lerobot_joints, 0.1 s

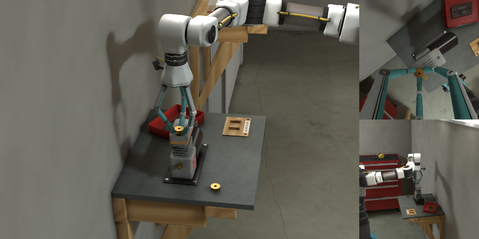R joints 103 15 -85 85 97 -97 -124, 639 29 979, 0 1 -100, -97 -25 0, 22, tips 0 -17 199, 15 9 199, -15 10 199. Torso joints 281. Base. Camera 567 1456 1832, 4 -87 -50, -100 -3 -4
{"j1.pos": 103.2, "j2.pos": 15.0, "j3.pos": -85.2, "j4.pos": 84.8, "j5.pos": 96.8, "j6.pos": -97.0, "j7.pos": -124.0, "grip.pos": 12, "thumb_x.pos": 0.0, "thumb_y.pos": -16.7, "thumb_z.pos": 198.8, "index_x.pos": 15.3, "index_y.pos": 8.6, "index_z.pos": 199.0, "middle_x.pos": -14.6, "middle_y.pos": 9.6, "middle_z.pos": 199.3, "t1.pos": 280.7, "forward.pos": 0.0, "left.pos": 0.0, "turn_left.pos": 0.0}

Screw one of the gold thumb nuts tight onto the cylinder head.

{"j1.pos": 105.1, "j2.pos": 14.9, "j3.pos": -87.0, "j4.pos": 84.8, "j5.pos": 98.4, "j6.pos": -96.0, "j7.pos": -82.3, "grip.pos": 4, "thumb_x.pos": 0.0, "thumb_y.pos": -8.9, "thumb_z.pos": 197.2, "index_x.pos": 5.5, "index_y.pos": 3.7, "index_z.pos": 196.1, "middle_x.pos": -5.3, "middle_y.pos": 2.1, "middle_z.pos": 195.8, "t1.pos": 277.9, "forward.pos": 0.0, "left.pos": 0.0, "turn_left.pos": 0.0}
